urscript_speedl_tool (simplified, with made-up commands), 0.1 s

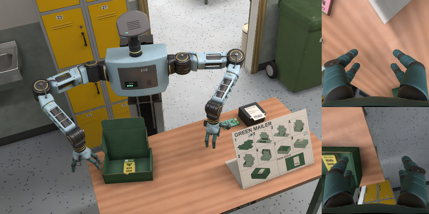R -480 1286 1059, 0 100 0, -100 0 -5, 112, tips 19 -66 131, 19 65 131, -19 66 131, -19 -66 131. L 172 1302 1209, 0 100 -2, -35 -2 -94, 76, tips 18 46 131, 19 -46 131, -19 -46 131, -19 46 131. Base. Camera 2223, -5 65 75, 100 8 0

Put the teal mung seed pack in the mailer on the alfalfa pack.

right: speedl(in_tool([0.000, 0.000, 0.000, 0.00, 0.00, 0.00]), a=5)
right: rq_move(0)
right: set_thumb([0.000, 0.000, 0.000])
right: set_index([0.000, 0.000, 0.000])
right: set_middle([0.000, 0.000, 0.000])
right: set_ring([0.000, 0.000, 0.000])
left: speedl(in_tool([0.079, -0.220, 0.026, 0.01, 0.00, -0.54]), a=5)
left: rq_move(80)
left: set_thumb([0.000, 0.000, 0.000])
left: set_index([0.000, -0.010, 0.000])
left: set_middle([0.000, -0.011, 0.001])
left: set_ring([0.000, 0.010, 0.000])
set_base([0.000, 0.000, 0.00])
